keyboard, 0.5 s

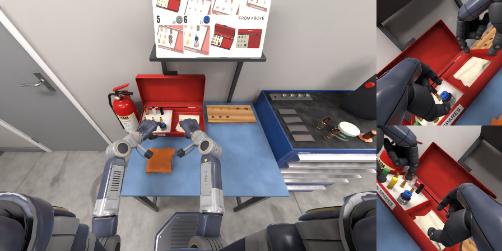R -24 579 421, -23 86 45, -40 -50 77, 23, tips 15 21 124, 15 73 125, 6 43 74, -10 40 66, -21 39 60. L -152 581 416, 23 86 45, -39 50 -77, 23, tips 15 -21 124, 15 -74 126, 6 -44 75, -10 -40 66, -21 -39 60. Base. Head 0 52. Camera 1571, 0 79 62, 100 0 0

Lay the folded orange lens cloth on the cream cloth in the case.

R> a1 x1 L> a1 s1 x1 B -75 70 0.3
